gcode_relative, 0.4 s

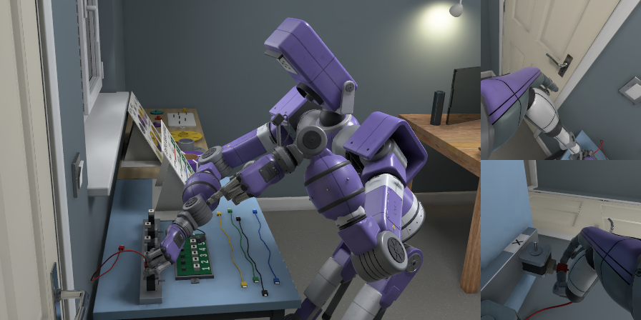R 632 -72 83, 83 -23 -51, 28 96 1, 7, tips 16 32 106, 18 62 109, 6 45 62, -10 43 56. L 520 173 385, 44 -69 -57, -79 -61 12, 72, tips 15 12 123, 15 -105 124, 6 -44 74, -10 -40 66. Base. Camera 1030 1189 843, -45 -83 -32, -88 47 3

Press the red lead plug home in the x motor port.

T1 G91 G1 X0.8 Y-0.6 Z4.8 A0.4 B-0.2 C0.0 S10.5
T1 M100 (thumb) 0.8 -1.1 0.0
T1 M100 (index) -1.1 3.1 0.1
T1 M100 (middle) 0.0 -0.8 5.7
T1 M100 (ring) 0.0 -1.3 5.4
T2 G91 G1 X0.0 Y0.0 Z0.0 A0.0 B0.0 C0.0 S71.7
